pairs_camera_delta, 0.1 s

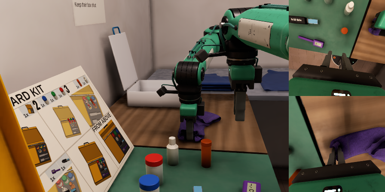R 148 125 925, 7 92 38, 24 -39 89, 7. L 229 40 691, 6 96 27, 22 -28 94, 35. Base. Camera 1223, -6 -96 -28

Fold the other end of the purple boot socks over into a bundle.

R: position x=+3 y=-31 z=+10 rotation rx=-3.6 ry=+3.2 rz=+2.5 grip=-1 | L: position x=+0 y=+0 z=+0 rotation rx=-0.1 ry=+0.0 rz=+0.0 | base forward=+0 left=+0 turn_left=+0.0
